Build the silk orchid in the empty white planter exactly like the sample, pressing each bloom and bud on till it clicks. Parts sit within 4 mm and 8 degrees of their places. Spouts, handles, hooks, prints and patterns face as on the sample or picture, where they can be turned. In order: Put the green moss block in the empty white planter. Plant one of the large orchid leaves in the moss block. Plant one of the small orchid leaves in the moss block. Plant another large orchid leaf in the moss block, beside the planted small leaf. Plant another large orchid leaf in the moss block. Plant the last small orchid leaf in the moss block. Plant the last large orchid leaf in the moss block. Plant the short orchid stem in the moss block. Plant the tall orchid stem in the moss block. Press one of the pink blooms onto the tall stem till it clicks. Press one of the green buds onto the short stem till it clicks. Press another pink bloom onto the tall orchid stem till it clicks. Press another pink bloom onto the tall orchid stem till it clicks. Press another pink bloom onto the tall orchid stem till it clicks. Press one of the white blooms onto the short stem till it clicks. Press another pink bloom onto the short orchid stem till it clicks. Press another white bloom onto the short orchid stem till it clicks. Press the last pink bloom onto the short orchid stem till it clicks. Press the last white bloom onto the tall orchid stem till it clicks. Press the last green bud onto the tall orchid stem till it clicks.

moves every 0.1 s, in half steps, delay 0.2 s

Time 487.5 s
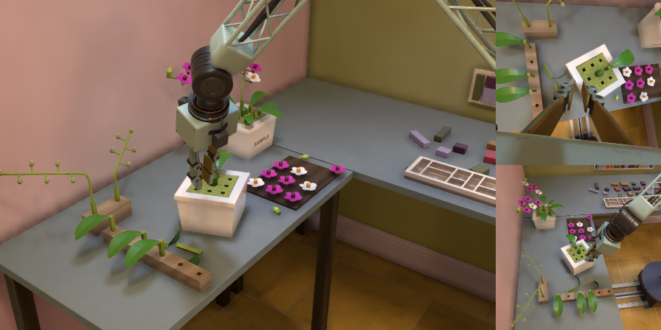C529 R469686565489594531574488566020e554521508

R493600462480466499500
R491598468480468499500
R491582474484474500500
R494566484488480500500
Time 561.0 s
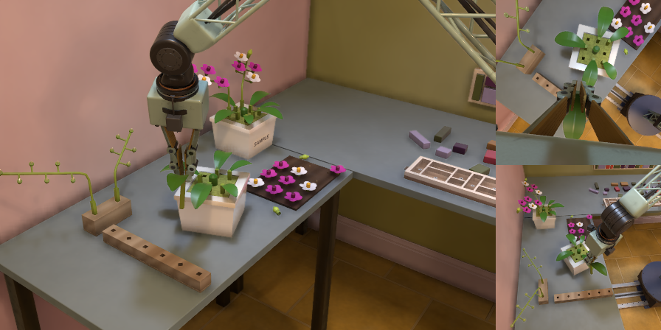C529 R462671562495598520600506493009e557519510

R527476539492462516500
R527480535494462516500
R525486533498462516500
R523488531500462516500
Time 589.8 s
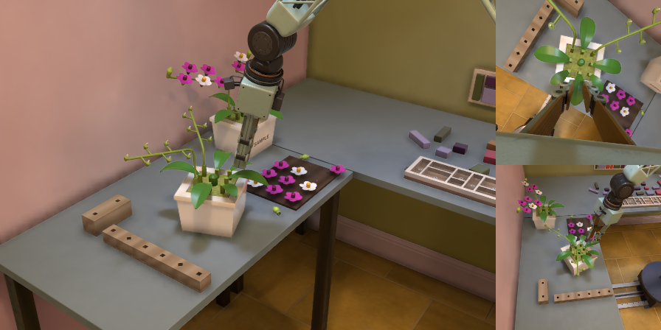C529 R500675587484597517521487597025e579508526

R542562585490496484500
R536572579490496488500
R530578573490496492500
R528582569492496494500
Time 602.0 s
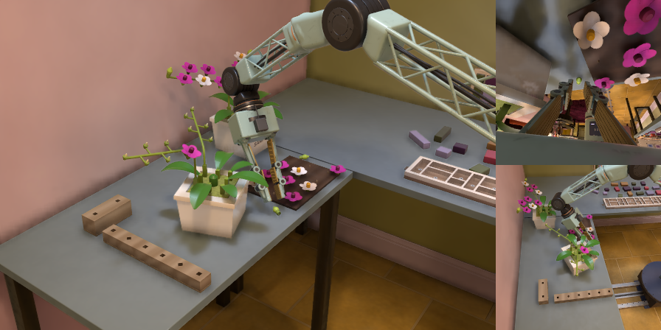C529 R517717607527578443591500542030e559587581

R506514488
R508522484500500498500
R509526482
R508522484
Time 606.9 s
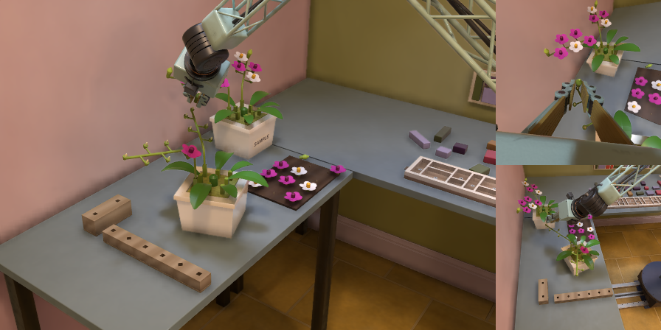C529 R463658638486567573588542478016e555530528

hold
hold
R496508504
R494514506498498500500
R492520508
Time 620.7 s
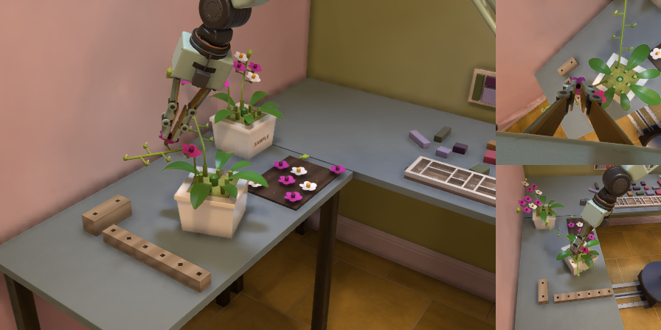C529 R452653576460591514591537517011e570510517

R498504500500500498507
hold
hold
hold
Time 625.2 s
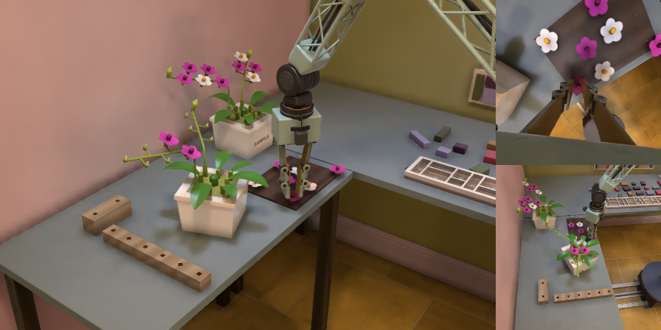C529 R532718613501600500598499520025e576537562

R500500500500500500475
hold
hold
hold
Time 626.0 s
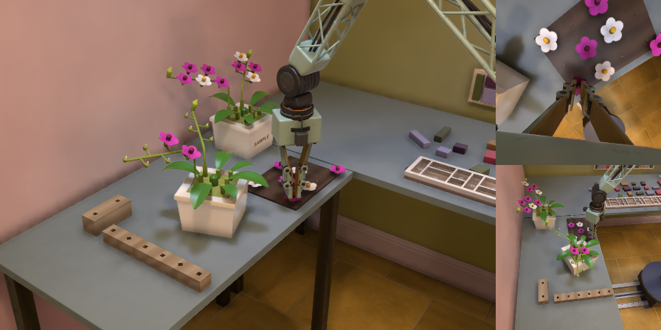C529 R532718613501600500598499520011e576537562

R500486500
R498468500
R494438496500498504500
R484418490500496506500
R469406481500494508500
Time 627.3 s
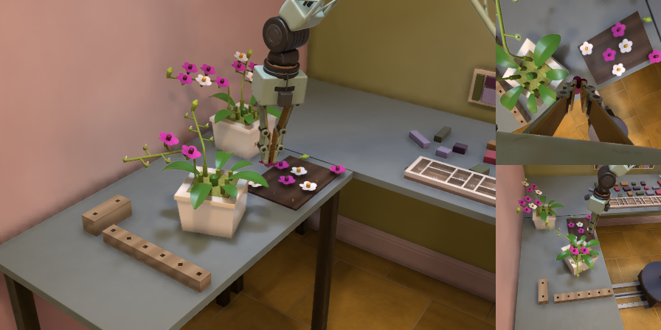C529 R509680600489599505595509530011e581513537

R423434452502492510500
R423436450502492510500
R423438450502492510500
R421438450502490510500
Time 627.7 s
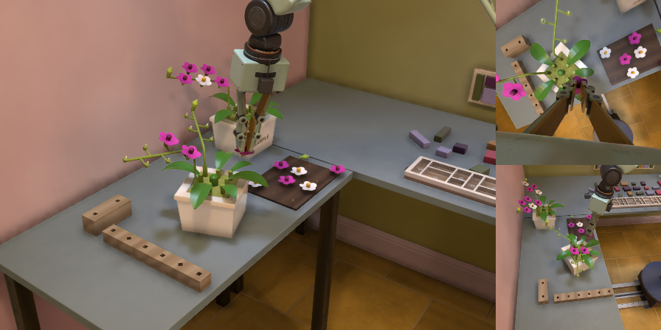C529 R494666590484598507593513535011e580508527

R419440450502490512500
R415446452504490512500
R415446452504490512500
R411452453506490514500
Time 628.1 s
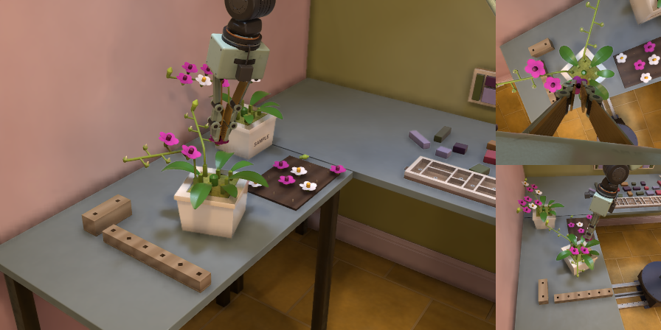C529 R477654580477597508589518542011e578506518

R409458455506490516500
R407470459508488516500
R411482463506488514500
R423498472506490512500
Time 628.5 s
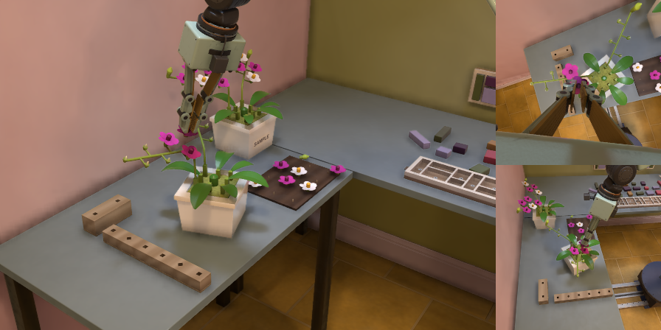C529 R459644570469595511585522549011e574506512

R442510484504494510500
R462518493502496508500
R480518499500498506500
hold
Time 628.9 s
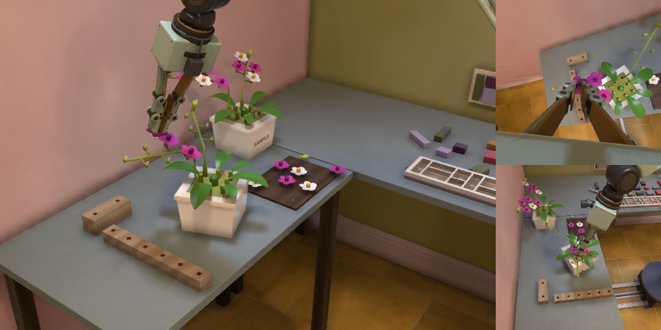C529 R444644565464592513580524554011e568509510

R500504502
hold
hold
R498510502502500500500
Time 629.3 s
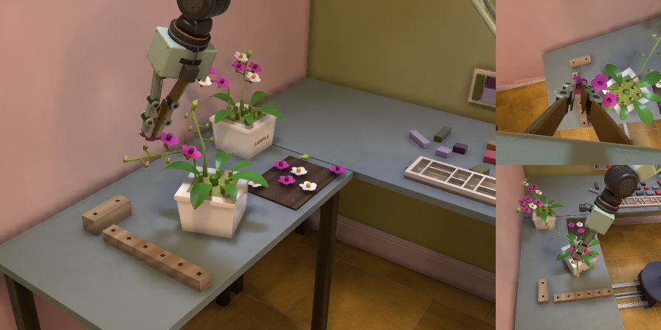C529 R443646565461591512579526555011e568510510

R496518502
R494522502502498500500
R492522500502498500500
R490522500502500498500
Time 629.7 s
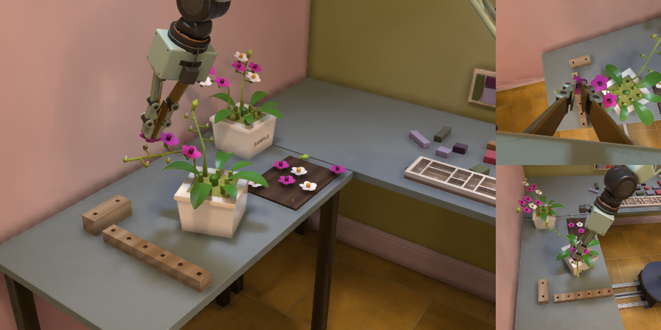C529 R442648566461591513579526555011e566511511

R488528498504502494500
R486530498504502492500
R488538496504500490500
R490544498502500490500
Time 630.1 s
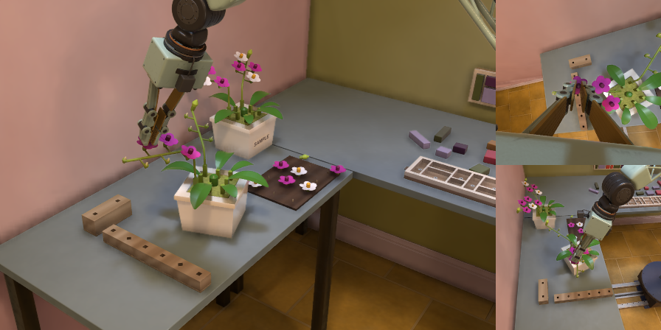C529 R440652565463592514580523556011e562514510

R494546500502500490500
R498546502
R502542502
R508532504498500498500
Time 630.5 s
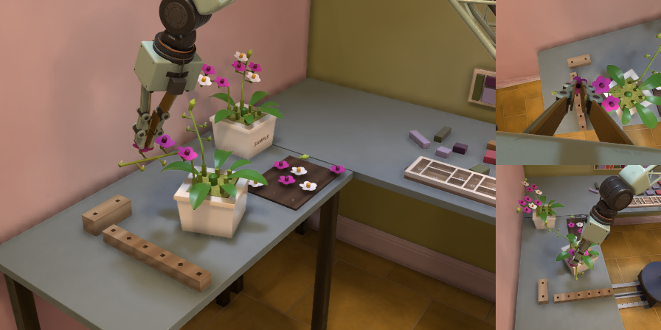C529 R438653565467593516580519556011e559516510

R512522506496500502500
R516508510494500506500
R518496509494500506500
R516490508
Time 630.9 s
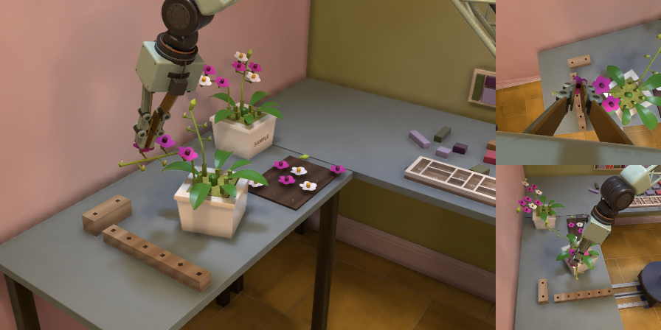C529 R439652565463592516579522556011e563514510

R510490502498502500500
R504492500
hold
R500496500500500498500
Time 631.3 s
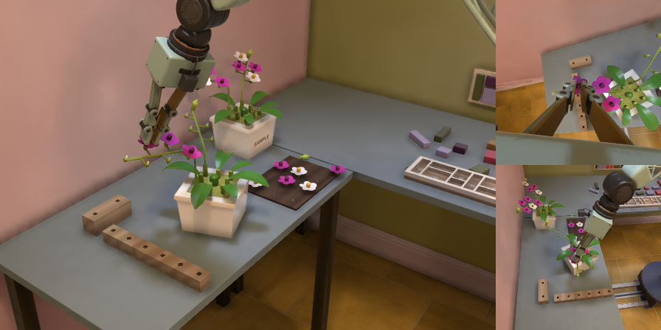C529 R441651566460591513579526556011e565512511

hold
hold
hold
R500502500
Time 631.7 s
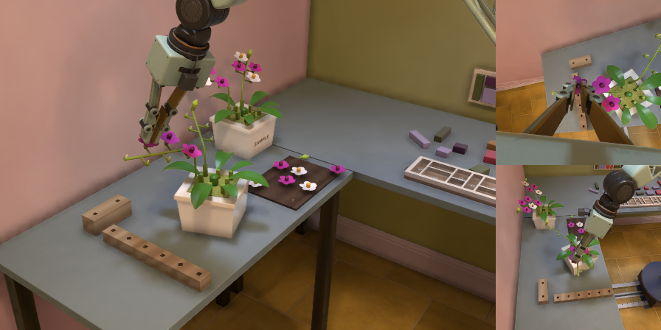C529 R441650566461591513579526556011e565511511

R498506500
R498508500
R498508500500500500510
R500506500500500500507
hold
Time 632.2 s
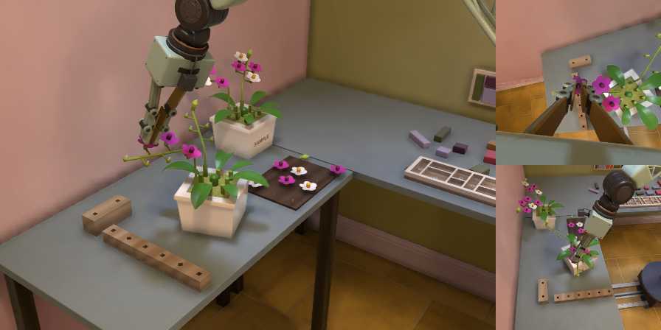C529 R441651566461591513579526556011e565512511

hold
hold
hold
R506490500
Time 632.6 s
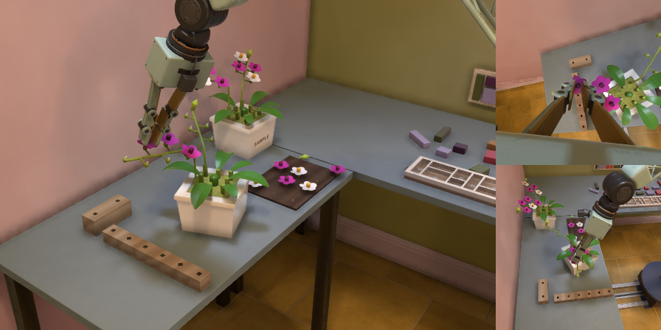C529 R441651566461591513579526556018e565512511

R510478498500500500507
R514468496
R516472498500500498500
R526486511498500496500
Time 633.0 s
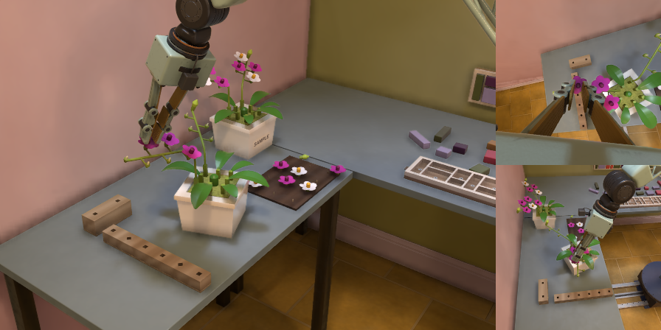C529 R443648566461591513579526556020e567510510

R541498529498500492500
R563510550498500490500
R578518564498500490500
R588524574496498490500
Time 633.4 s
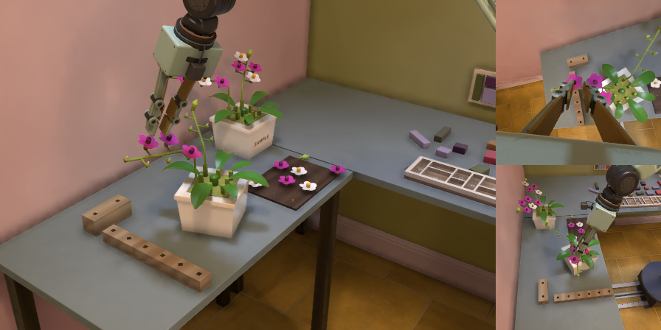C529 R449646569464592513580524556025e571508512

R588526576496498490500
R586528574496500490500
R588530574498500488500
R586534574498500488500
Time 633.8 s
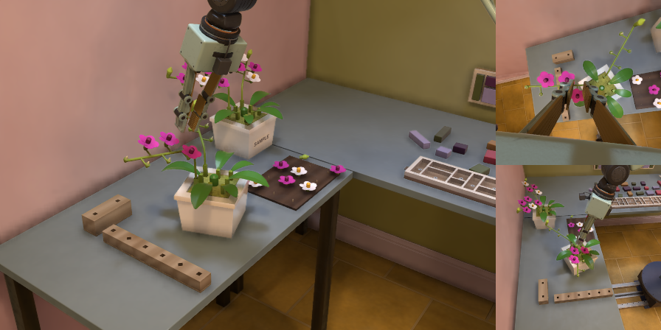C529 R467650584469595510580520556025e577507522

R584540574498500488500
R584546572498500486500
R580550568498498486500
R576562564498498486500
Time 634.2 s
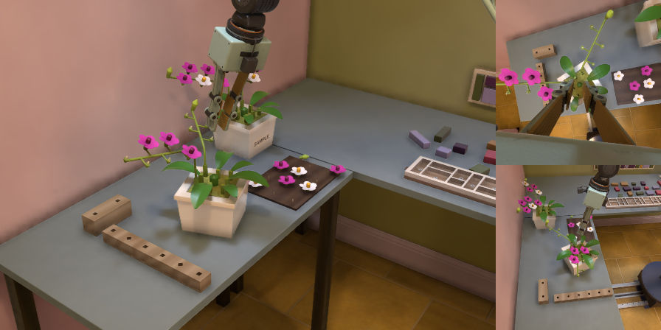C529 R484658599475597507581517556025e581510532

R572570562498500486500
R568576560500500486500
R566580558500500486500
R566582556498500486500
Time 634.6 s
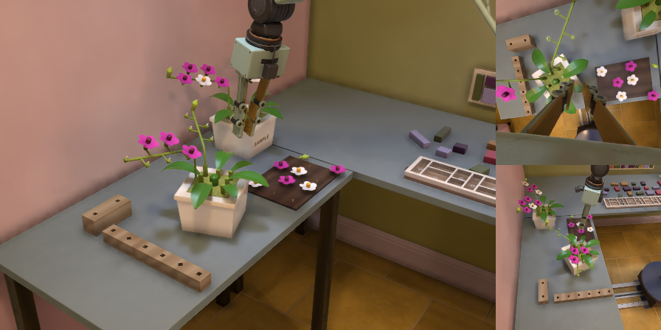C529 R500670612483599504582511556025e581517544

R566582554498500488500
R564584554500500488500
R562582552500498490500
R560582552500498490500
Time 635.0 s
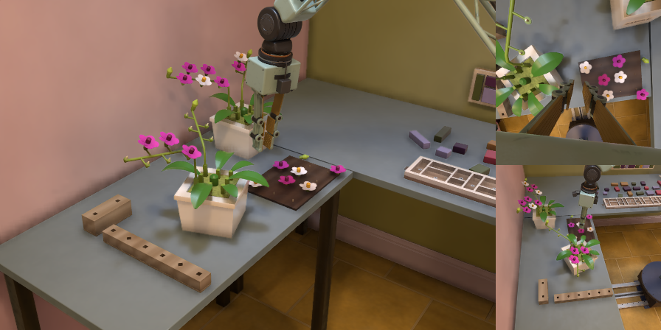C529 R513687623492600501582506557025e580528557

R555576546500500492500
R545566537502500492500
R533554529502500494500
R519540517
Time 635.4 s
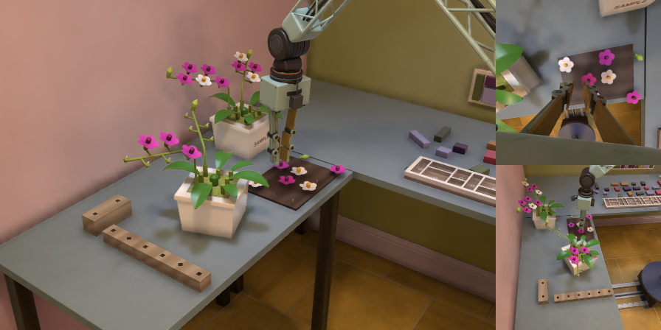C529 R525703634497600499582503557025e580539568

R510524508
R504512502
hold
hold
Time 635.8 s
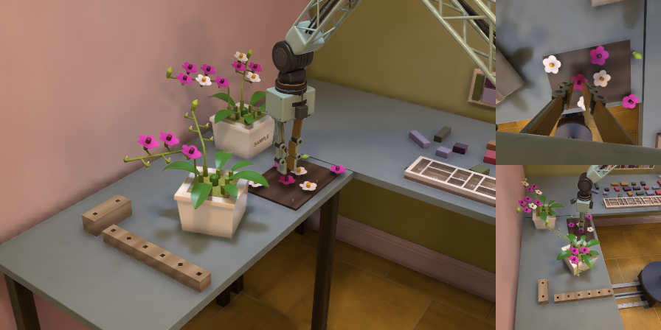C529 R529711637499600499582501557025e580543571

hold
R500508500
R500518500500500498500
R500528500
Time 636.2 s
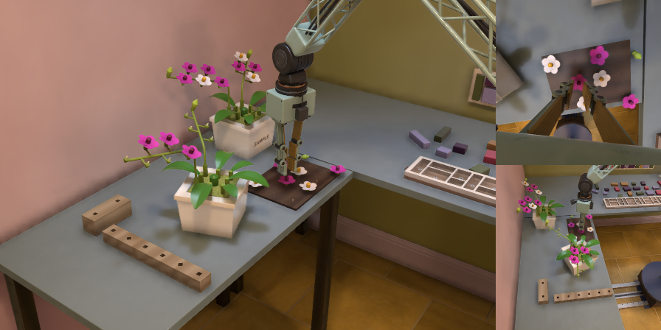C529 R529711637500600500582500557025e580543571

R498528500
R500524500
R500516502
hold
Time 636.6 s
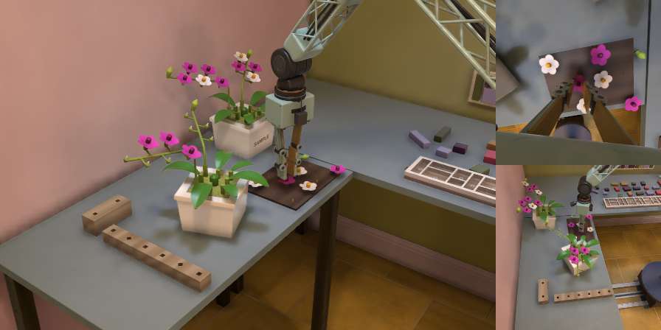C529 R529717637501600500582500557025e578547573

hold
R500500498500498500475
hold
R500500500
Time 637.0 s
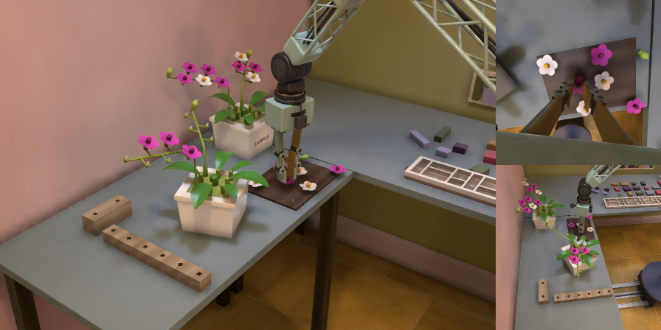C529 R529718637501600500582500558025e578547573

hold
hold
hold
hold
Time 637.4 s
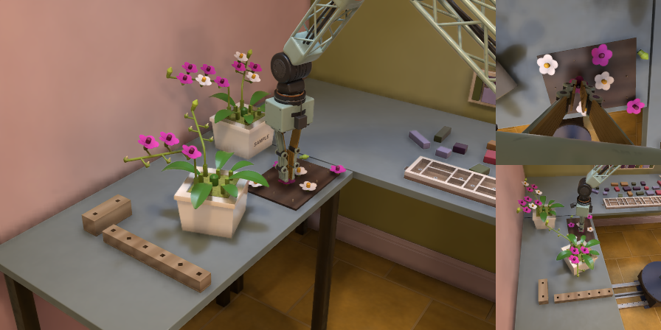C529 R529718637501600500581500558011e578547573

hold
R500486500
R498468498
R492438490502498502500
R483418480502496504500
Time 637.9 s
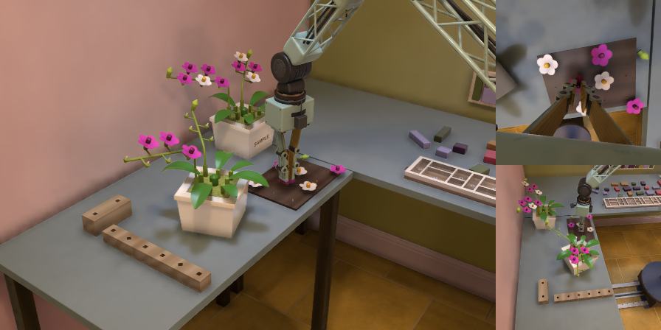C529 R529716637501600500581500558011e579545572

R469408463502496506500
R457412449500494506500
R446422437500494504500
R444426434500494504500
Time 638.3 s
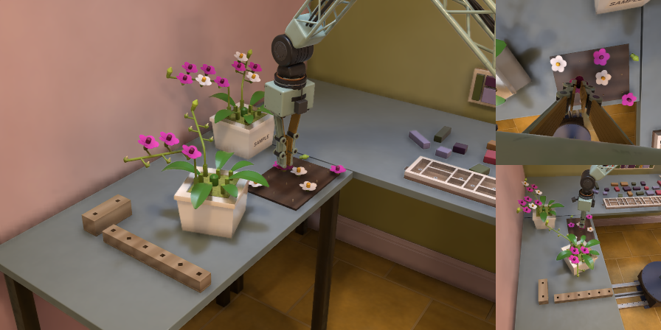C529 R525700632497600502580501560011e581532562

R440434428498494506500
R438436426498494506500
R436440426500494506500
R436442424500494506500
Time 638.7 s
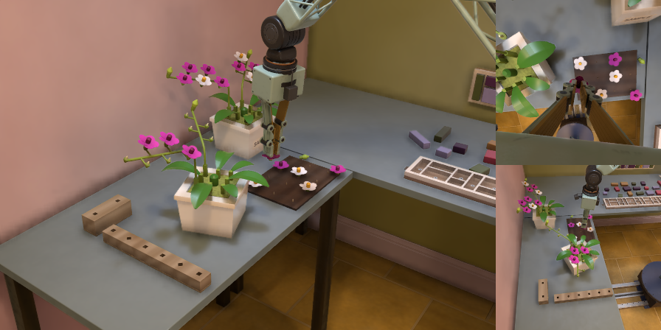C529 R513685618493600504577503564011e580522549

R438446424500494508500
R436444424500494508500
R436444424500492508500
R436444422500492508500
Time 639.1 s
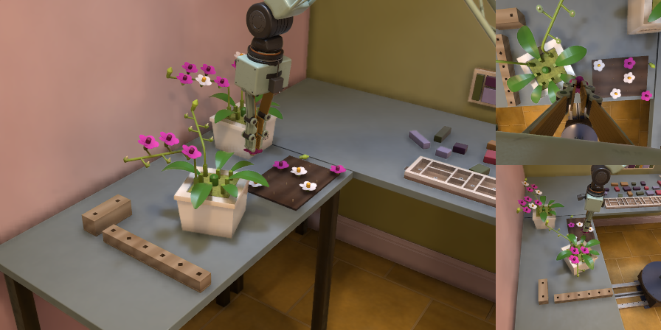C529 R500673602489599505574505567011e578514536

R436446422500492508500
R436446422500492508500
R436448422502492510500
R436448422502490512500
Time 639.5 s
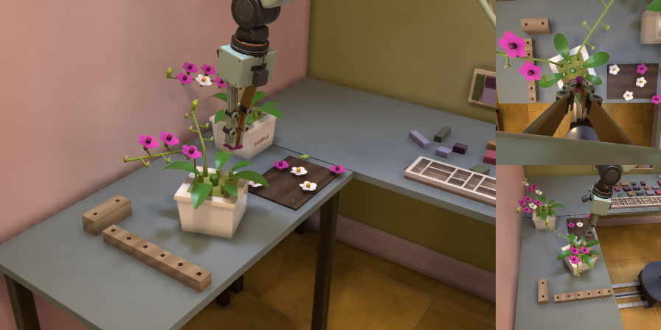C529 R487662586484598507570507571011e578508523

R432450422504488512500
R428456424504488512500
R422462424506488514500
R418470426506488516500
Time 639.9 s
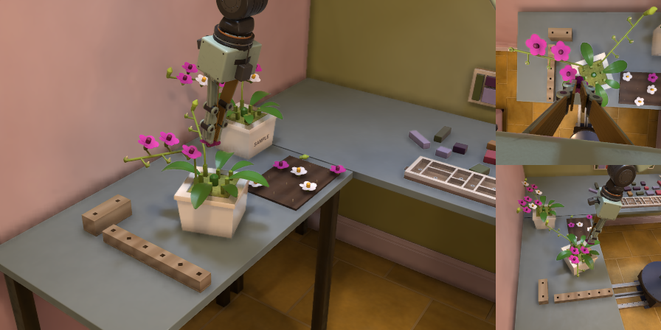C529 R473651570477597509565509576011e577503512

R418478430506488516500
R420490440506488514500
R431502456504490512500
R445514470504492510500
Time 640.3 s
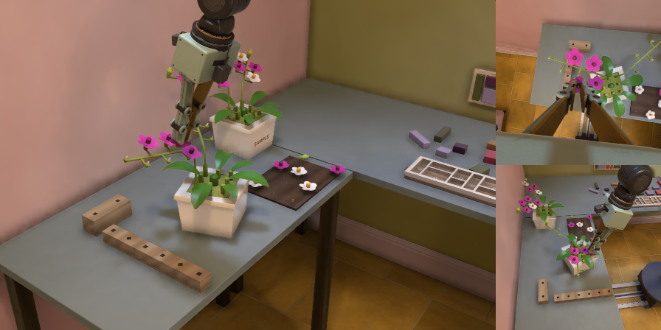C529 R457645555468594512558510581011e574503503

R464518485
R480518495
hold
R500504502500498502500
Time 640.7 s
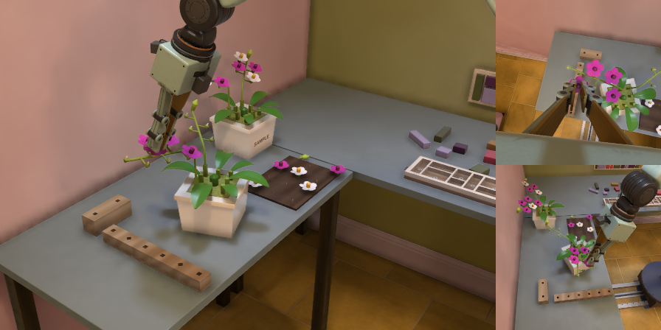C529 R446648549463592513554510584011e569506502

hold
hold
R498510502498500502500
R496518504
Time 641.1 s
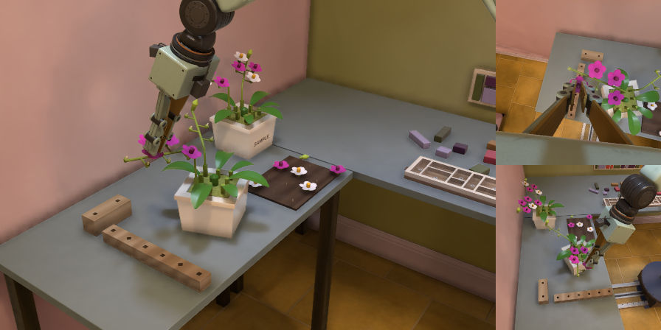C529 R446649550462592513553510584011e569506502

R494522506
R494522502
R490524500502500498500
R486530500504502496500
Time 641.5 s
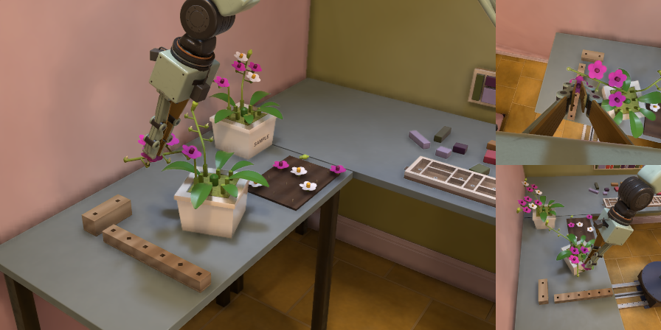C529 R445652550461592512553511584011e567508503

R484532500506502492500
R488536500506502490500
R490542502506500490500
R496542506504500492500
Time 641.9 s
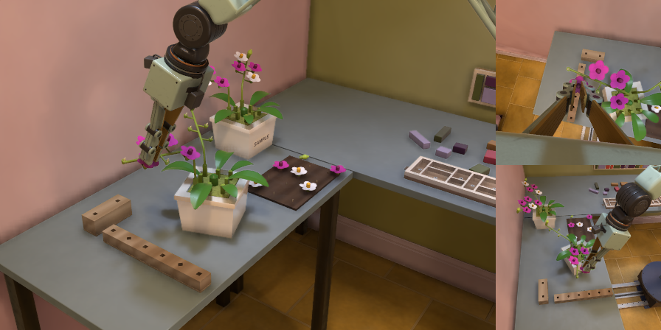C529 R442656549464592514553508584011e562511502

R498542506
hold
R506530508498498500500
R512518510496498502500
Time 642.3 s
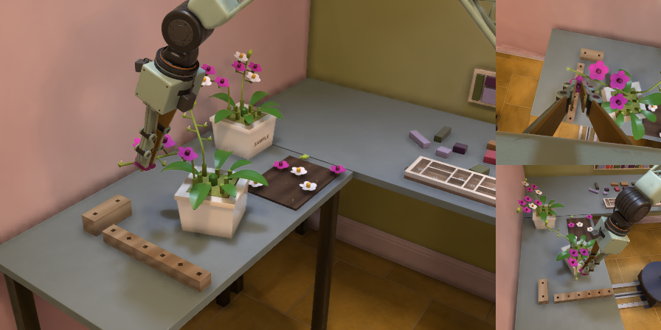C529 R441656549467593516554505584011e560512502

R520504509494500504500
R520492507494500504500
R516488506496500502500
R510488504
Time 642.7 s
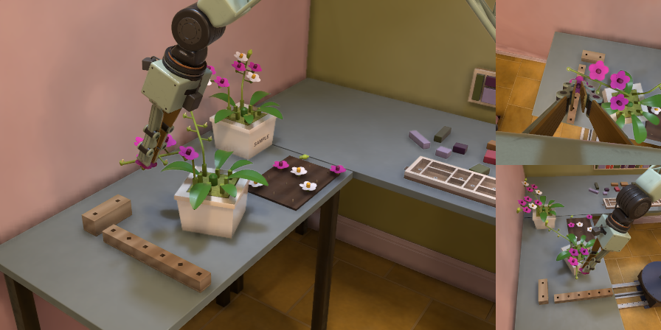C529 R443655550461591513553510584011e566509503

R504492500
hold
hold
hold
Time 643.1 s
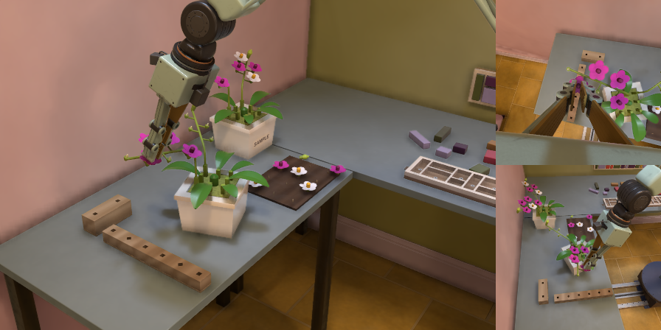C529 R445653551461591512552512584011e567508503

hold
R500502500
R500504500
R498506500
R498506500500500500510
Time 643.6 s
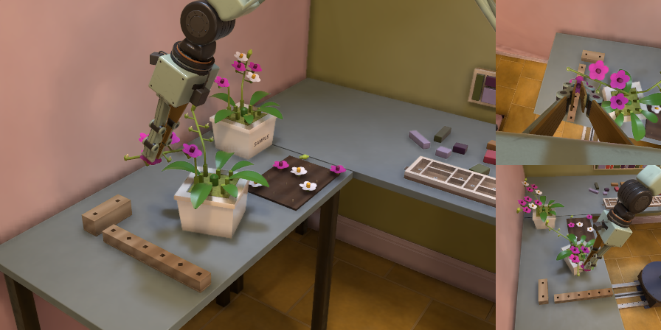C529 R445654550461591512552511584011e567508503

R498504500500500500507
hold
hold
hold
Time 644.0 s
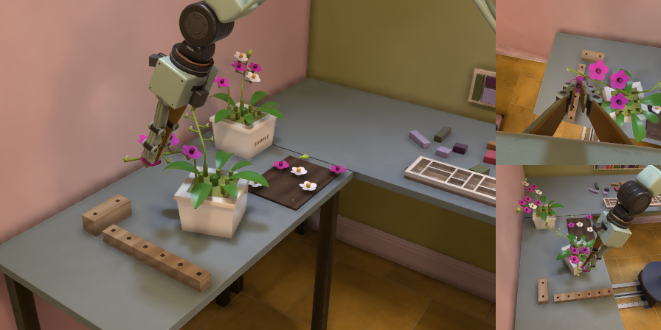C529 R444654550461591512552511584020e566508504

hold
hold
hold
R506488500
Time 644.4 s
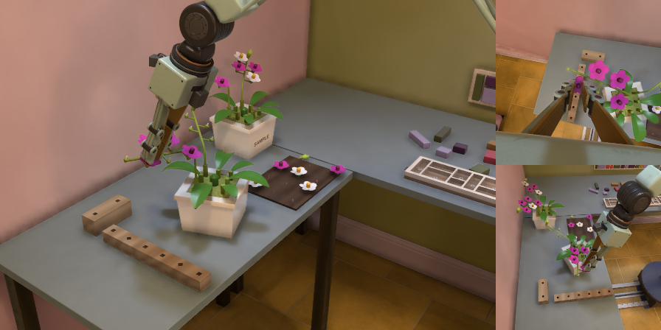C529 R444654550461591512552511584018e566508504

R514472498500500500507
R526450499498500496500
R538440505496500490500
R555446530496498484500
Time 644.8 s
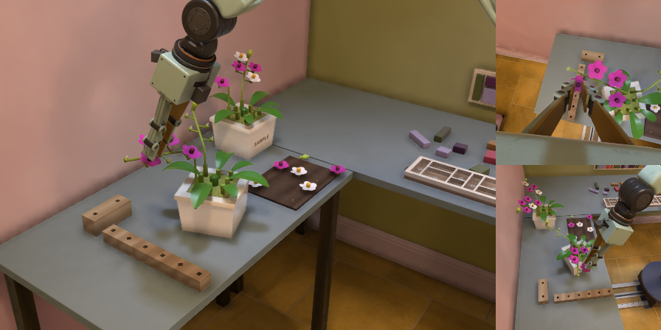C529 R447649550461591512552511584019e570505503

R572462554495498480500
R578484576495498480500
R578498582495498482500
R576510584496500486500
